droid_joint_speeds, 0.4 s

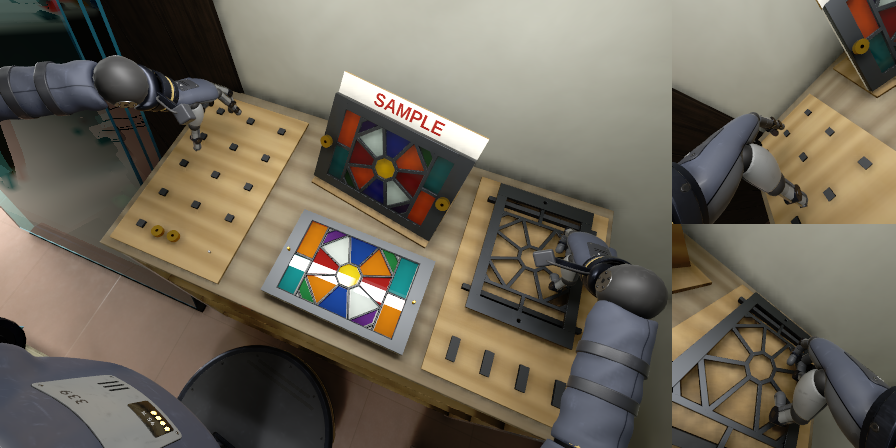R joints 51 47 -38 67 60 -62 -4, 670 -414 38, 0 0 -100, 99 16 0, 28, tips 16 18 106, 16 77 108, 6 43 74, -10 40 66, -21 39 59. L joints 92 68 -97 112 61 -60 52, 550 304 113, 0 0 -100, -100 3 0, 96, tips 15 12 123, 23 -105 124, 5 -102 125, -10 -40 66, -21 -39 59. Torso joints 671. Base. Camera 270 -194 708, 34 25 -91, 54 -84 -3

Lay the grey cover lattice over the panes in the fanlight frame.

[0.00, -0.03, -0.01, -0.05, -0.01, 0.03, -0.02, 0.71, 0.000, 0.000, 0.000, 0.000, 0.000, 0.000, 0.000, 0.000, 0.000, 0.000, 0.000, 0.000, 0.000, 0.000, 0.000, 0.00, 0.00, 0.00, 0.00, 0.00, 0.00, 0.00, 0.05, 0.000, -0.030, 0.002, 0.000, 0.017, 0.002, 0.001, 0.019, 0.000, 0.000, 0.000, 0.000, 0.000, 0.000, 0.000, 0.000, 0.000, 0.000, 0.000]
